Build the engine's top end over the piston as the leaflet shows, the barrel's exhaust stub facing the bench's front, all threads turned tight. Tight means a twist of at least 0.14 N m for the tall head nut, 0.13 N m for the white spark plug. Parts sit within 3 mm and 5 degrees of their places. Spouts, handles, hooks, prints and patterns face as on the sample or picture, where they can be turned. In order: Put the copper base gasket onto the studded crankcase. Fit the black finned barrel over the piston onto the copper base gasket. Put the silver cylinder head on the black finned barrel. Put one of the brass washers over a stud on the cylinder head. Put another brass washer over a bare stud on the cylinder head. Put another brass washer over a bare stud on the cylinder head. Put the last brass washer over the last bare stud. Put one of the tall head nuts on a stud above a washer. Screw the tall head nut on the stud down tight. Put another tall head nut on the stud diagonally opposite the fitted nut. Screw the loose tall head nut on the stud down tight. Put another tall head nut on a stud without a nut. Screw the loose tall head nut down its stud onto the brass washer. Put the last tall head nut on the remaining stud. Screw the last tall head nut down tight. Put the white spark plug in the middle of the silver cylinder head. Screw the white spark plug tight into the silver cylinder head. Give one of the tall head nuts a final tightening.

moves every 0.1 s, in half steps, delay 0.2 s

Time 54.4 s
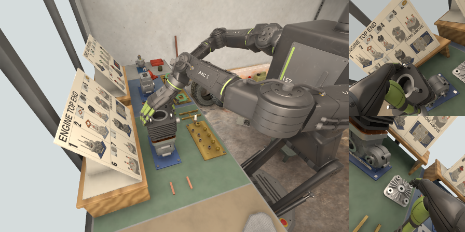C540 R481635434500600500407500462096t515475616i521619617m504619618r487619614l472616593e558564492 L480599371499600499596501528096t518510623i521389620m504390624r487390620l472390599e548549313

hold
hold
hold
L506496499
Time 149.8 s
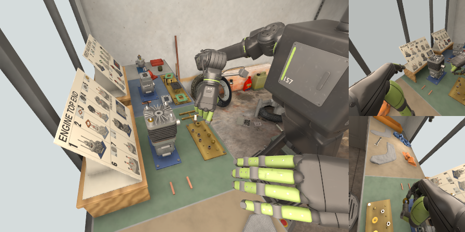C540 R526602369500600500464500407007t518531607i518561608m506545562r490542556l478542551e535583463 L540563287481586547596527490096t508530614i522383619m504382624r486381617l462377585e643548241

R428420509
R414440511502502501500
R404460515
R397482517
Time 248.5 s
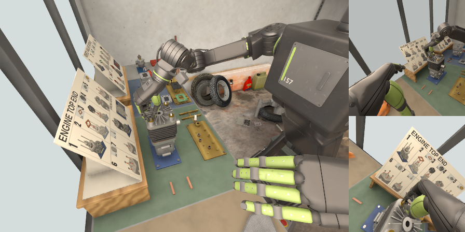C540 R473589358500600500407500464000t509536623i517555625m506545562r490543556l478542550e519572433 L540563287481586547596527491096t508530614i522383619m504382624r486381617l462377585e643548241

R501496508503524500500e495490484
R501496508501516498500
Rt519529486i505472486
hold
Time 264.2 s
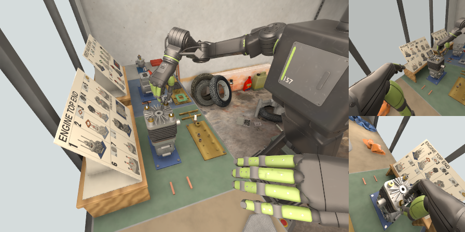C540 R485587382499600499433498426010t515529624i515565625m507543574r490540565l479539559e530573463 L540563287481586547596527491096t508530614i522383619m504382624r486381617l462377585e643548241

hold
R502498501
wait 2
R512498494
R523498490
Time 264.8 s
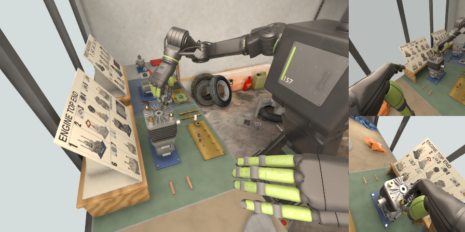C540 R485587382500600500433500426010t515529624i515565625m506543574r490540566l479539560e529573462 L540563287481586547596527490096t508530614i522383619m504382624r486381617l462377585e643548241

R526498499
R520498517
R496498532
R470500533
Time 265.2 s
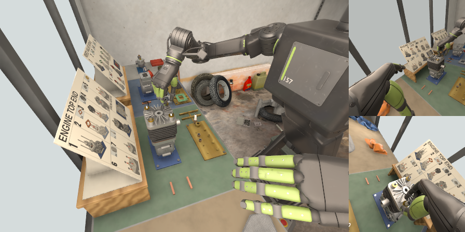C540 R489587381500600500433500426010t515529624i515565625m506543574r490540566l479539560e530573463 L540563287481586547596527490096t508530614i522383619m504382624r486381617l462377585e643548241

R454500511
R456500485
R492500464
R528498466
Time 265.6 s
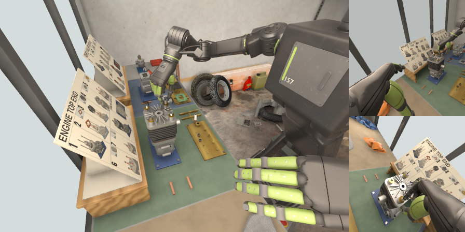C540 R484587384500600500433500426010t515529624i515566626m506543574r490540566l479539560e530573463 L541563287480586547596527491096t508530614i522383619m504382624r486381617l462377585e643548241

R548496493
R546498522
R510498540
R474498538
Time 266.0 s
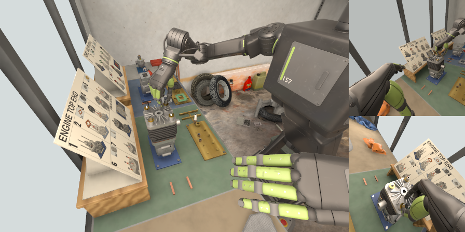C540 R488587380500600500433500426011t514528624i515565626m506543574r490540566l479539560e529573462 L540563288481586547596527490096t508530614i522383619m504382624r486381617l462377585e643548241

R456500512
R458500483
R493498462
R529498464
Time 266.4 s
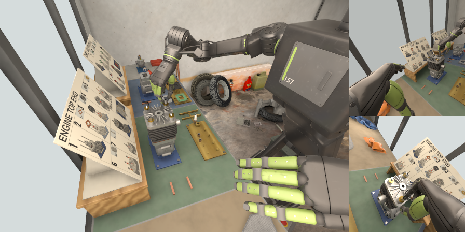C540 R484587384500600500433500426011t515529624i515566626m506543574r490540566l479539560e530573463 L541563287480586547596527491096t508530614i522383619m504382624r486381617l462377585e643548241

R548496493t502502500
R546498522t507505500
R510498543t503503500
R476500539t501501500
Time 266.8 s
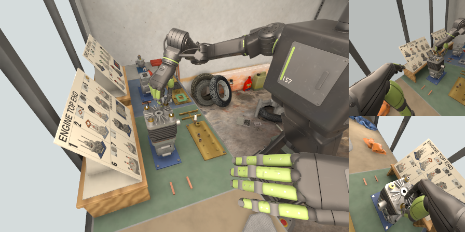C540 R488587380500600500433500426011t514528624i515565626m506543574r490540566l479539560e529573462 L540563288481586547596527490096t508530614i522383619m504382624r486381617l462377585e643548241

R454500511
R455500483t499499500
R492498464
R531498466
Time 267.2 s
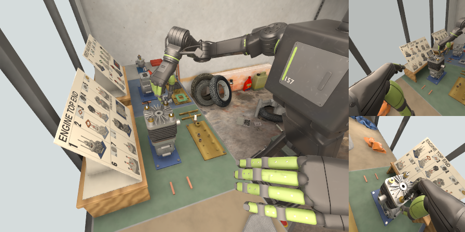C540 R484587384500600500433500426010t516529624i515566626m506543574r490540566l479539560e530573463 L541563287480586547596527491096t508530614i522383619m504382624r486381617l462377585e643548241

R549496495t502502500
R546496522t507504500
R510498540
R474500538t501501500
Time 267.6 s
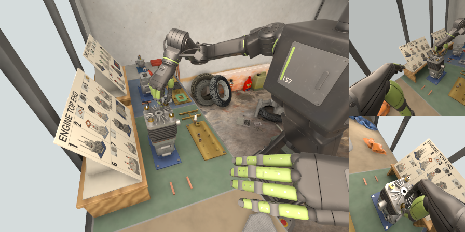C540 R487588379500600500433500426012t513527625i515565626m506543574r490540566l479539560e528574460 L540563288481586547596527490096t508530614i522383619m504382624r486381617l462377585e643548241

R453500512
R456502485
R495500464
R531496466
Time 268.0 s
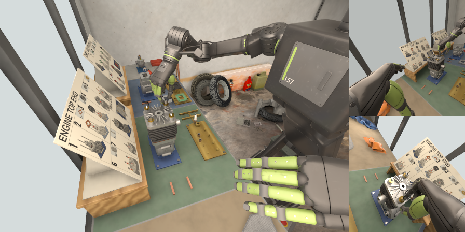C540 R484587384500600500433500426011t516529625i515566626m506543574r490540566l479539560e530573463 L541563287480586547596527491096t508530614i522383619m504382624r486381617l462377585e643548241

R548496493
R546496522
R512498541
R474500538
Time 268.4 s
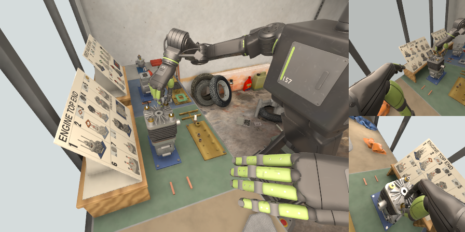C540 R487588379500600500433500426012t513527625i515565626m506543574r490540566l479539560e528574460 L540563288481586547596527490096t508530614i522383619m504382624r486381617l462377585e643548241

R453500512
R456500485
R493500462
R529498464
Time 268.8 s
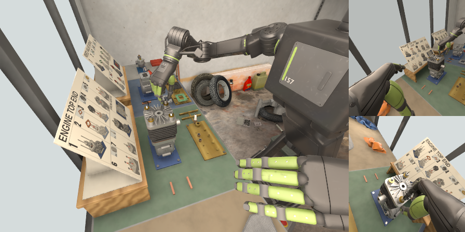C540 R484587384500600500433500426011t515529625i515566626m506543574r490540566l479539560e530573463 L541563287480586547596527491096t508530614i522383619m504382624r486381617l462377585e643548241

R548496493e506498512
R546498522
R512498541
R474498538
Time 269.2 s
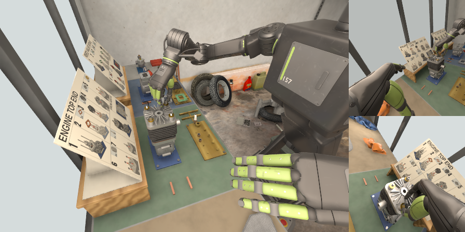C540 R487588379500600500433500426012t513527625i515565626m506543574r490540566l479539560e528574460 L540563288481586547596527490096t508530614i522383619m504382624r486381617l462377585e643548241

R454500511
R456500485
R493500462
R529498464
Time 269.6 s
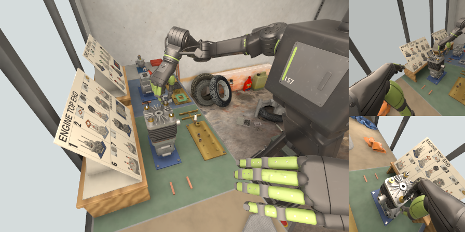C540 R483588383500600500433500426010t515529625i515565626m506543574r490540566l479539560e529573461 L540563287481586547596527491096t508530614i522383619m504382624r486381617l462377585e643548241

R548496493
R548496523
R512496541
R474500538
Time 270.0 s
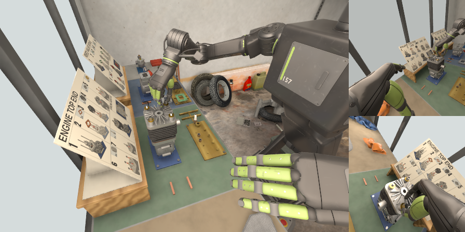C540 R487588379500600500433500426012t513527625i515565626m506543574r490540566l479539560e528574460 L540563288481586547596527490096t508530614i522383619m504382624r486381617l462377585e643548241

R453502512
R455502483
R493498462
R531496466
